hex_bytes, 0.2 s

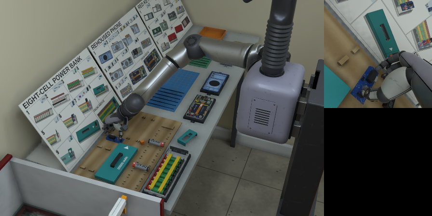R -203 1045 1189, 0 100 0, -91 0 41, 28, tips 13 11 104, 13 67 105, 5 37 62, -8 34 56. Base. Camera 1065, -1 61 79, 100 1 0

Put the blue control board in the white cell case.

7FD7FE80D800800800A6B800800800800800800800800800800800800800800800
